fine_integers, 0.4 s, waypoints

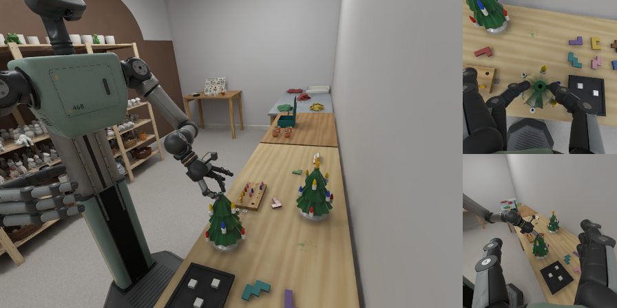R 534 -281 492, 22 97 -11, 97 -23 -3, 126, tips 0 -75 145, 23 74 147, 0 74 147, -23 74 147. L 581 111 234, 59 16 -79, 26 -96 1, 31, tips 0 25 145, 23 -98 133, 0 -24 146, -23 -101 131. Base. Camera 1010 -387 688, -53 73 -42, 83 55 -9
53370,-28122,49197,-14776,-11398,-12875,12610,0,-7532,14508,2303,7362,14674,0,7362,14674,-2303,7362,14674,58110,11145,23407,-28730,-3902,-9820,3140,0,2521,14459,2303,-9807,13261,0,-2389,14621,-2303,-10073,13067,0,0,0

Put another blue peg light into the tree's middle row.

53359,-28132,49207,-14793,-11409,-12865,12610,0,-7528,14510,2303,7360,14675,0,7360,14675,-2303,7360,14675,55996,12582,26918,-28769,-4207,-9788,3111,0,2506,14447,2303,-10219,12889,0,-2375,14627,-2303,-10203,12984,-1,-16,-3
